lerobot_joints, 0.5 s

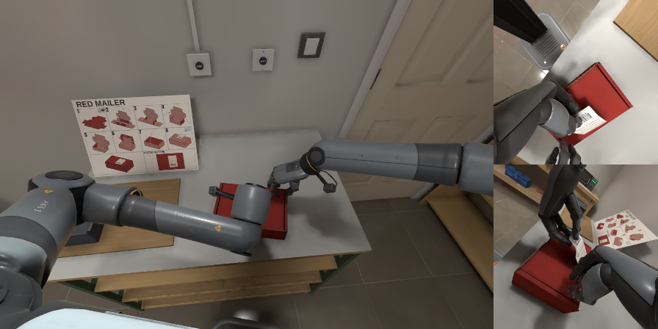R joints 74 52 -94 99 112 -33 -47, 521 -44 919, 0 0 -100, 0 100 0, 10, tips 17 33 124, 25 60 125, 6 61 124, -14 60 121. L joints 46 44 -83 125 27 -84 -84, 463 53 941, 86 2 -51, 50 2 86, 0, tips 17 -43 122, 24 -54 124, 6 -56 124, -13 -51 121. Torso joints 764. Base. Head 9 50. Camera 126 12 1515, 64 10 -76, 15 -99 0
{"right_j1.pos": 74.2, "right_j2.pos": 51.6, "right_j3.pos": -94.1, "right_j4.pos": 98.6, "right_j5.pos": 112.2, "right_j6.pos": -33.2, "right_j7.pos": -46.8, "right_grip.pos": 11, "right_thumb_x.pos": 16.9, "right_thumb_y.pos": 33.4, "right_thumb_z.pos": 123.6, "right_index_x.pos": 24.7, "right_index_y.pos": 60.3, "right_index_z.pos": 124.7, "right_middle_x.pos": 5.6, "right_middle_y.pos": 60.5, "right_middle_z.pos": 124.1, "right_ring_x.pos": -13.8, "right_ring_y.pos": 60.4, "right_ring_z.pos": 120.8, "left_j1.pos": 46.5, "left_j2.pos": 44.3, "left_j3.pos": -83.4, "left_j4.pos": 125.4, "left_j5.pos": 26.7, "left_j6.pos": -84.3, "left_j7.pos": -83.6, "left_grip.pos": 0, "left_thumb_x.pos": 17.0, "left_thumb_y.pos": -42.9, "left_thumb_z.pos": 121.6, "left_index_x.pos": 24.1, "left_index_y.pos": -54.1, "left_index_z.pos": 123.9, "left_middle_x.pos": 5.6, "left_middle_y.pos": -55.7, "left_middle_z.pos": 123.6, "left_ring_x.pos": -13.0, "left_ring_y.pos": -51.4, "left_ring_z.pos": 121.1, "t1.pos": 764.5, "forward.pos": 0.0, "left.pos": 0.0, "turn_left.pos": 0.0, "pan.pos": 8.5, "tilt.pos": 49.9}

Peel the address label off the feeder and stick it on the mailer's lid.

{"right_j1.pos": 74.2, "right_j2.pos": 51.6, "right_j3.pos": -94.0, "right_j4.pos": 98.6, "right_j5.pos": 112.3, "right_j6.pos": -33.2, "right_j7.pos": -46.8, "right_grip.pos": 11, "right_thumb_x.pos": 17.0, "right_thumb_y.pos": 33.1, "right_thumb_z.pos": 123.7, "right_index_x.pos": 24.7, "right_index_y.pos": 60.8, "right_index_z.pos": 124.4, "right_middle_x.pos": 5.6, "right_middle_y.pos": 60.6, "right_middle_z.pos": 124.0, "right_ring_x.pos": -14.2, "right_ring_y.pos": 60.3, "right_ring_z.pos": 120.9, "left_j1.pos": 43.0, "left_j2.pos": 42.8, "left_j3.pos": -88.1, "left_j4.pos": 122.9, "left_j5.pos": 20.2, "left_j6.pos": -81.7, "left_j7.pos": -81.0, "left_grip.pos": 0, "left_thumb_x.pos": 20.0, "left_thumb_y.pos": -55.9, "left_thumb_z.pos": 116.6, "left_index_x.pos": 23.2, "left_index_y.pos": -44.2, "left_index_z.pos": 119.9, "left_middle_x.pos": 5.6, "left_middle_y.pos": -50.0, "left_middle_z.pos": 120.9, "left_ring_x.pos": -13.1, "left_ring_y.pos": -51.6, "left_ring_z.pos": 121.1, "t1.pos": 764.5, "forward.pos": 0.0, "left.pos": 0.0, "turn_left.pos": 0.0, "pan.pos": 8.4, "tilt.pos": 49.9}
